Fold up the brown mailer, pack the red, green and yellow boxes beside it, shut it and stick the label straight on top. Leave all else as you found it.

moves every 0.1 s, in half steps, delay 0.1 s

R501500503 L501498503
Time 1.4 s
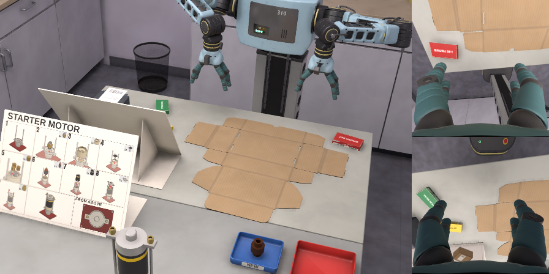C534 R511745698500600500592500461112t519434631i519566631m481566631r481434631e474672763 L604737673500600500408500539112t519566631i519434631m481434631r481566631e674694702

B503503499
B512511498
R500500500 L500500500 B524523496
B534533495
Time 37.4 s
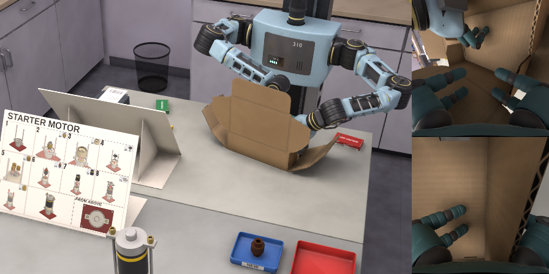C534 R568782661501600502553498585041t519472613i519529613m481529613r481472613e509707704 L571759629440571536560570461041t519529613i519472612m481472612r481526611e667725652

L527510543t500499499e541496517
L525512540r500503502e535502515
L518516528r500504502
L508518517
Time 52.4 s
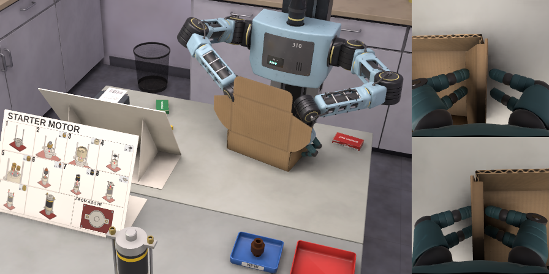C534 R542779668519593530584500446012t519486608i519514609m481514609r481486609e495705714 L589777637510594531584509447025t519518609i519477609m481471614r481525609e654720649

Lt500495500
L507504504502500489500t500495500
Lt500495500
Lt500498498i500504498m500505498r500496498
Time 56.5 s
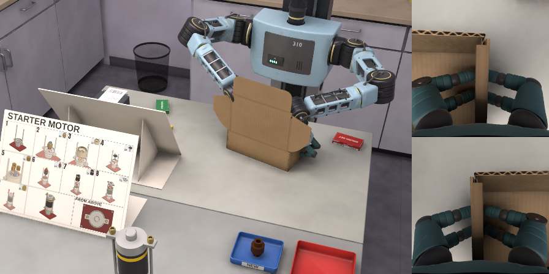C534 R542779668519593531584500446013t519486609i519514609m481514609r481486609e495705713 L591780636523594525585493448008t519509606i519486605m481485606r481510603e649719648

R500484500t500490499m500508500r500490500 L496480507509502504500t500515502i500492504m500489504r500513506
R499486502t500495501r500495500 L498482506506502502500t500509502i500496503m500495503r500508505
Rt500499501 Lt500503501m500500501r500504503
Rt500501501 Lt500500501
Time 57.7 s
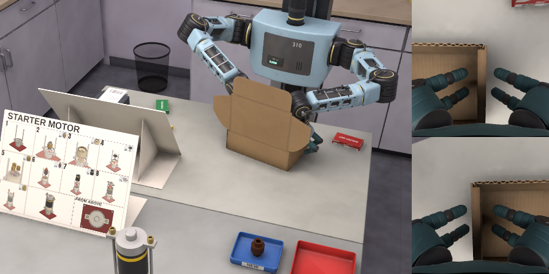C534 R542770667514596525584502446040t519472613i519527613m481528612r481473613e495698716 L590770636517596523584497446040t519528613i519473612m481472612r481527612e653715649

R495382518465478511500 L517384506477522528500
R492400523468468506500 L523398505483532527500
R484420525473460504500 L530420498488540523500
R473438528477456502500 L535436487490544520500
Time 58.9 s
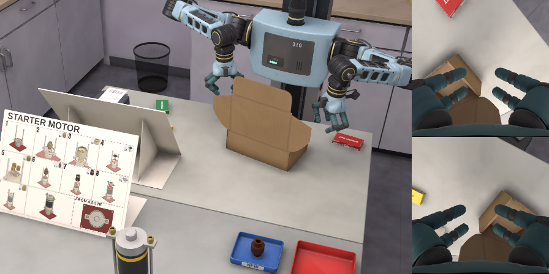C534 R521744677507600497599494512041t519471613i519529613m481528613r481472613e478692744 L607744622495600505531506405041t519529613i519472612m481471613r481528612e674710656

R434488522493458500500 L546486451497542505500e508496505
R457492515 L528490468
L514496485
R493498503 L505498496497504501500
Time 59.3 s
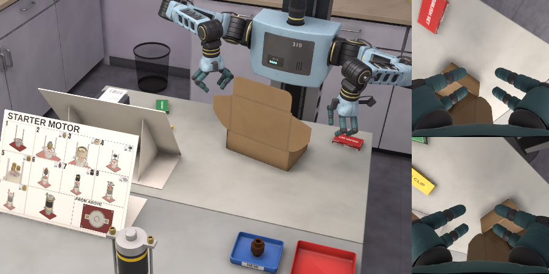C534 R513743679508600495595494530041t519471613i519529613m481528613r481472613e474695750 L613742615493600505514506401041t519529613i519472612m481471613r481528612e675710657

hold
hold
hold
Lt500501502i500498503m500498502r500502503
Lt500510510i500489511m500490510r500511511
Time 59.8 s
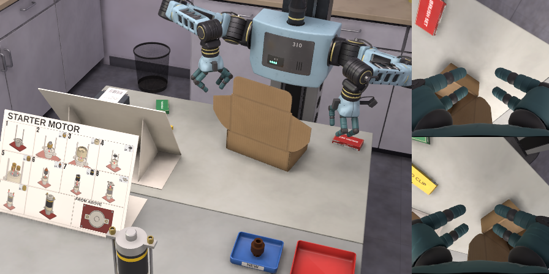C534 R513742679507600496595494530041t519471613i519529613m481528613r481472613e474695750 L613742615493600504513505401041t519529613i519472612m481471613r481528612e675710657

Lt500523516i500476517m500477517r500524517
Lt500530515i500468516m500469516r500532516
Lt500525508i500473509m500473509r500527509
Lt500513503m500483503
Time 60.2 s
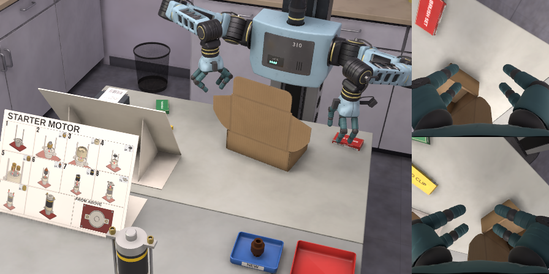C534 R513742679507600496595494530041t519471613i519529613m481528613r481472613e474695750 L613742615493600504513505401093t519555630i519446630m481447630r481554630e675710657

Lt500507500i500492500m500491500r500508500
hold
hold
Rt500499502i500502502m500502502r500498502
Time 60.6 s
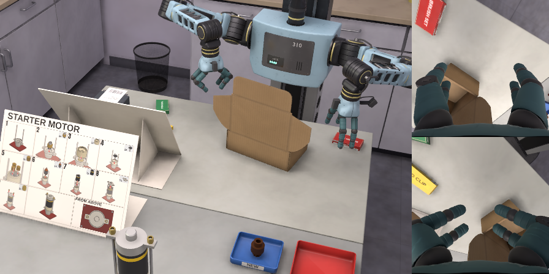C534 R513742679507600496595494530041t519471613i519529613m481528613r481472613e474695750 L613742615493600504513505401112t519566631i519434631m481433631r481566631e675710657

Rt500490510i500510510m500510510r500490510
Rt500477516i500524517m500524517r500476517
Rt500470515i500532516m500532516r500468516
Rt500475509i500527510m500527510r500473510
Ri500516503
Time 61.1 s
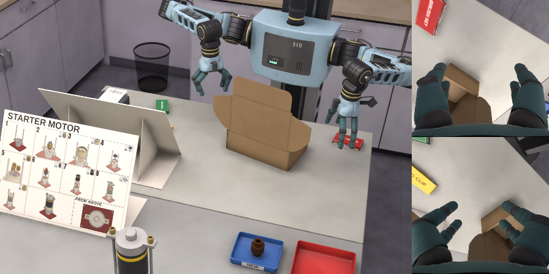C534 R513743679507600496595494530093t519445630i519554630m481554630r481446630e474695750 L613742615493600504513505401112t519566631i519434631m481433631r481566631e675710657

Rt500493500i500508500m500508500r500492500
hold
hold
Rt500511500i500488500m500488500r500511500 L514506530498512499500t500488500i500512500m500513500r500488500
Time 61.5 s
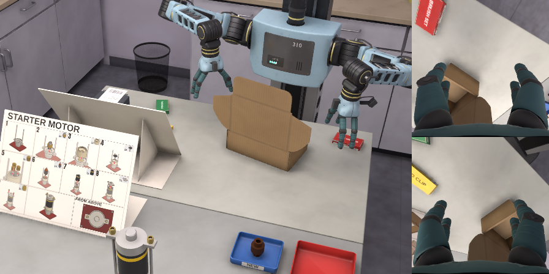C534 R513743679507600496595494530112t519434631i519566631m481565631r481435631e474695750 L613742615493600504513505401112t519566631i519434631m481433631r481566631e675710657

Rt500512500 L530512557498524499500t500487500
Ri500489500m500488500r500511500 L541518581497534498500t500488500i500511500m500512500r500489500
Rt500510499i500490499m500489499r500509499 L547518590497538498500t500498501i500504501m500504501r500496501
Rt500510500i500489500m500489500r500510500 L548520592498538496500t500489501i500517501m500517501r500483501
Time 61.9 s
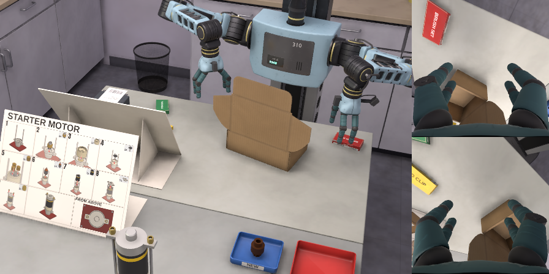C534 R513743679507600496595494530092t519446632i519554631m481553631r481446632e474695750 L617744623494600503501503400092t519553631i519445631m481446631r481555631e681712660

Rt500511500i500489500m500489500r500510500 L548520592498538496500t500497500i500504500m500504500r500497500
Rt500511500i500488500m500488500r500511500 L548520592498540496500t500490500i500513501m500514501r500487501
Rt500511500i500489500m500488500r500510500 L548520595498540496500t500504499i500495499m500494499r500505499
Rt500511500i500489500m500488500r500510500 L548520595498540496500r500505499
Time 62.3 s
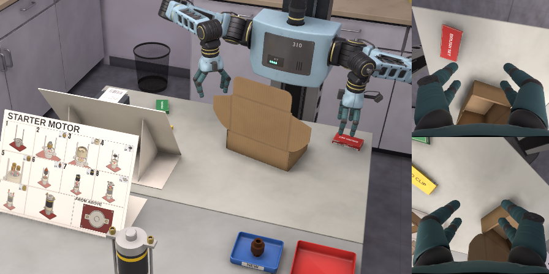C534 R513743679507600496595494530066t519460631i519541631m481540631r481457632e474695750 L624748637496600501481501402075t519546632i519455633m481456632r481545633e691715668

Rt500512500i500488500m500488500r500511500 L548520595499540494500
Rt500512500i500488500m500488500r500511500 L548522595499540494500i500496499r500504499
Rt500506500i500489500m500495500r500512500 L547520590499538494500
Rt500505500i500494500m500494500r500506500 L533514567499528497500
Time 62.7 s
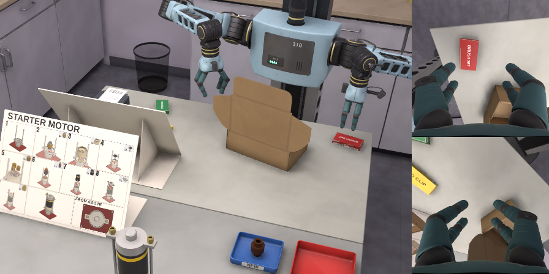C534 R513743679507600496595494530036t519474631i519527631m481526631r481471632e474695750 L633751653499600499458499409086t519551631i519449631m481449631r481551631e701719680

Ri500496500m500497500r500506500 L520508539
Rt500505499i500495499m500493499r500505499
Rt500501500i500499500m500499500r500503500
hold
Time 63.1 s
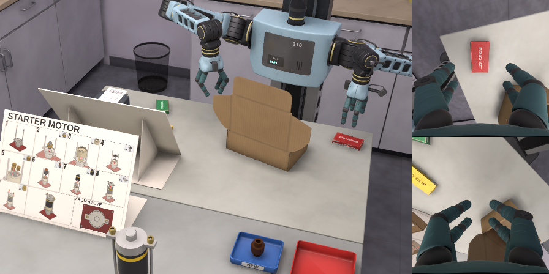C534 R513743679507600496595494530028t519478631i519522631m481522631r481477631e475695750 L635752657500600499452499412087t519551631i519448631m481449631r481552631e703720684

Ri500501500
Rt500499500 L501504503t500495500i500504500m500504500r500496500
L503538502501498498500
L505576503t500495500i500504500m500504500r500496500
Rr500500499 L505602503t500495500i500505500m500504500r500496500
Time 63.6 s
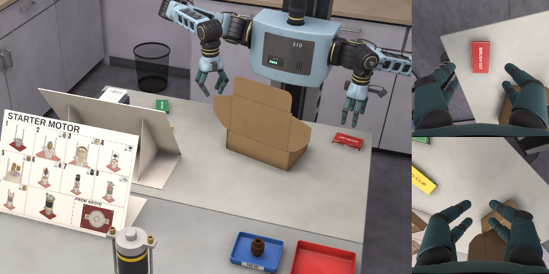C534 R513742679507600496595494530030t519477631i519523631m481523631r481477632e475695750 L635754658500600500452500412081t519548631i519451631m481451631r481550631e704720684

L505608503t500495500m500504500r500496500
L502596504t500495500i500505500m500504500r500496500
L501580503t500495500i500505500m500504500r500496500
L501556503t500495500i500505500m500505500r500495500
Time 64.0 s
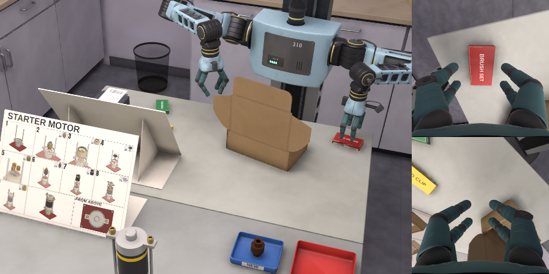C534 R513742679507600496595494530030t519477631i519523631m481523631r481477631e474695750 L636770658501600501453501412071t519542631i519455631m481455631r481545631e705722688

L501538503t500495500i500505500
L501520503t500495500i500505500m500505500r500495500
Lt500495500i500505500m500505500r500495500
Lt500495500i500505500m500505500r500495500
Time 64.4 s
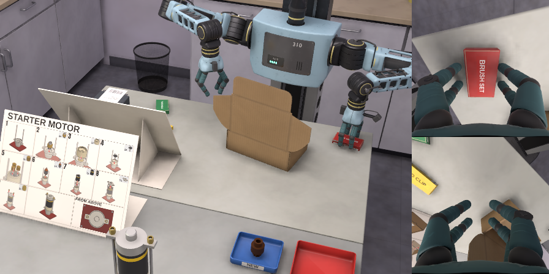C534 R513743679507600496595494530030t519477631i519523631m481523631r481477631e474695750 L636777658500600500452501412060t519537631i519461631m481459631r481541631e706723688

Lt500495500i500505500m500505500r500495500
Lt500495500i500505500m500505500r500495500
Lt500501500i500500499m500505500r500495500
Lt500501500m500501500r500495500
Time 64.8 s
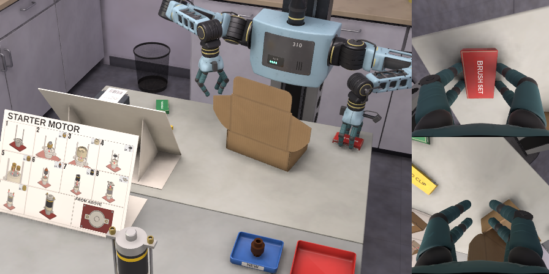C534 R513743679507600496595494530030t519477631i519523631m481523631r481477631e475695750 L636778658500600500452500412052t519532631i519464631m481465631r481535631e706723689

L499496502t500499500i500501500r500499500
L499482502t500492498i500511499m500510498r500491498
L499464502t500486497i500521497m500520496r500481496
L501430503t500482496i500527494m500527493r500473493
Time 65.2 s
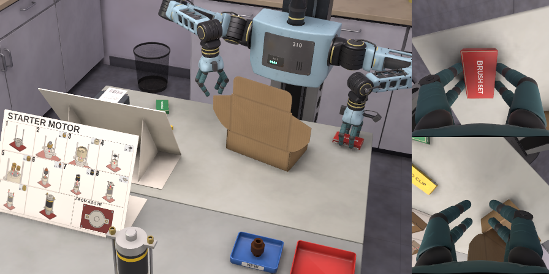C534 R513743679507600496595494530030t519477631i519523631m481523631r481477631e475695750 L636776658500600500452500412050t519531631i519465631m481466631r481532631e706722688

L502408501
L501420503m500526493r500475493
L499450502t500484496
Li500527493
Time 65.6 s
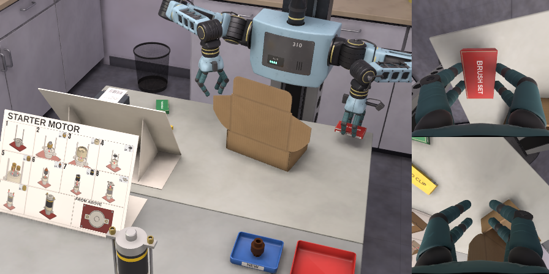C534 R513743679507600496595494530030t519477631i519523631m481523631r481477631e475695750 L636764658500600500453500412049t519531631i519465631m481466631r481532631e705722687

hold
hold
L501498503
L499492497
L490464475
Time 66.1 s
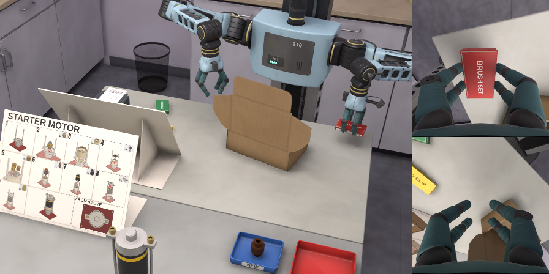C534 R513743679507600496595494530030t519477631i519523631m481523631r481477631e475695750 L636763658500600500452500412049t519531631i519465631m481466631r481532631e705721687

L477434447
L464422415500502500500
L452430393
L446450380
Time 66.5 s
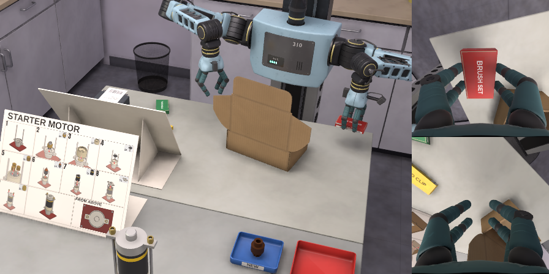C534 R513743679507600496595494530030t519477631i519523631m481523631r481477631e475695750 L632753647500600501452501412049t519531631i519465631m481466631r481532631e698719676

L444468372498502499500
L442478368497504501500e413484418
L441484370e411480428
L429486388497504501500e405478434
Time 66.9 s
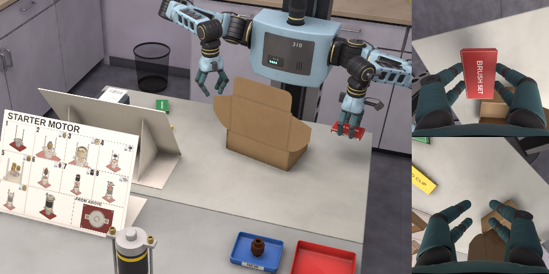C534 R513742679507600496595495530030t519477631i519523631m481523631r481477631e474695750 L623749626500600502450502413049t519531631i519465631m481466631r481532631e685717663

L419490419e406484442
L409492479496504500500e421486456
L401500539
L398504582
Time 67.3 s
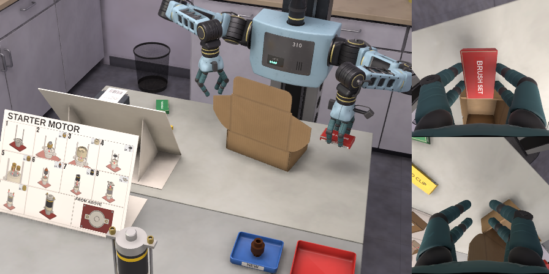C534 R513743679507600496595494530030t519477631i519523631m481523631r481477631e474695750 L610748618501600501449502414049t519531631i519465631m481466631r481532631e673714655

L393504600497502501500
L386506596
L378508586
L372510577502502501500e397492475
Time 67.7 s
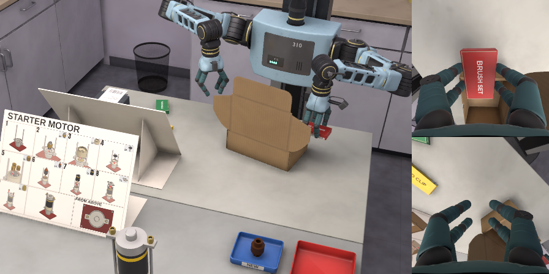C534 R513742679507600496595494530030t519477631i519523631m481523631r481477631e475695750 L595749631501600500448500414049t519531631i519465631m481466631r481532631e666714652

L368510572e391488480
L368512569e387488487
L372522566
L398554548
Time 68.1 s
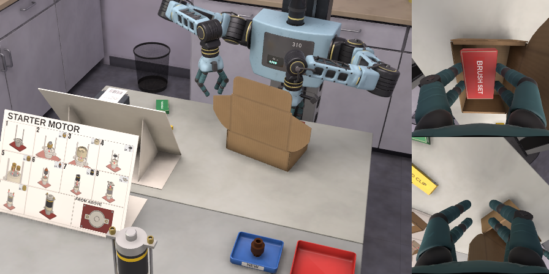C534 R512743679507600496595494530030t519477631i519523631m481523631r481477631e474695750 L574750642501600501448501415049t519531631i519465631m481466631r481532631e650712649

L428592530
L461622513
L483634504
L496612500e498546499
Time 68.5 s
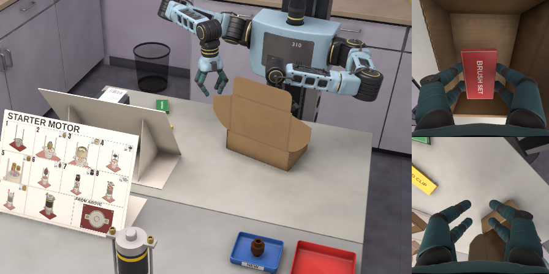C534 R512743679507600496595494530030t519477631i519523631m481523631r481477631e474695750 L562767646501600501448501415049t519531631i519465631m481466631r481532631e637719648

L501582498
L503546499
hold
hold
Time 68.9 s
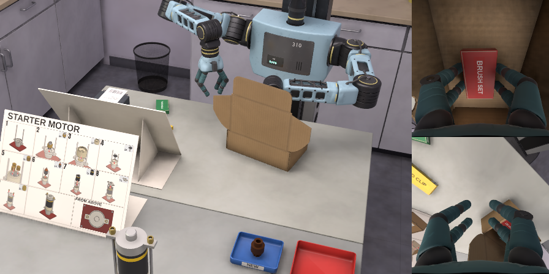C534 R512743679507600496595494530030t519477631i519523631m481523631r481477631e474695750 L562777646501600501448501415049t519531631i519465631m481466631r481532631e638723648

hold
Lt500488498i500520496m500520496r500481496
Lt500496499i500507499m500507499r500494499
L502498501t500501500i500499500m500499500r500501500
Lt500503500i500497500m500497500r500503500
Lt500505500i500495500m500495500r500505500
Lt500509500i500493500m500493500r500508500
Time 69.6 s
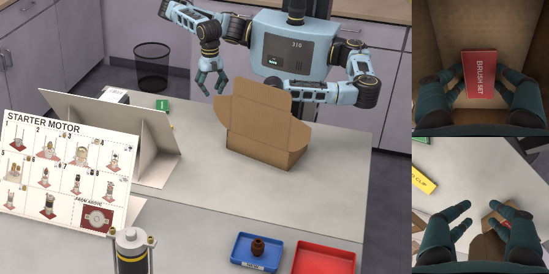C534 R512743679507600496595494530030t519477631i519523631m481523631r481477631e474695750 L562777646501600501448501415054t519533631i519463631m481464631r481534631e638723648

Lt500507500i500495500m500495500r500506500
Li500499500m500498500
L502496501t500501500r500501500
L502486501
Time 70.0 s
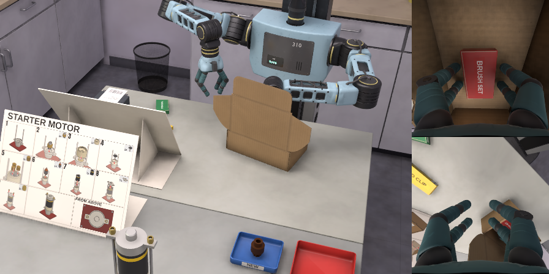C534 R512743679507600496595494530030t519477631i519523631m481523631r481477631e474695750 L562777646501600501448501415066t519541631i519459631m481459631r481540631e638723648

L502468501
L502432504
L506398506
L515376503
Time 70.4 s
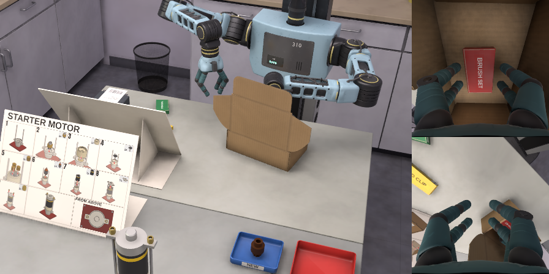C534 R512743679507600496595494530030t519477631i519523631m481523631r481477631e474695750 L562771646501600501448501415065t519541631i519459631m481459631r481540631e638721648

L530374498e514444504
L560400481
L589430465
L613460449
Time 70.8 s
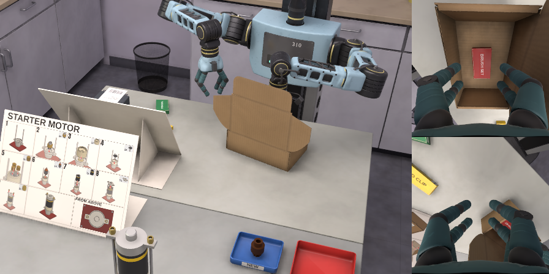C534 R512743679507600496595494530030t519477631i519523631m481523631r481477631e474695750 L569752644500600500448500415065t519541631i519459631m481459631r481540631e644713648

L628478442
L632486439500498500500
L629488440500492500500e602506523
L613488442503480499500e586502525
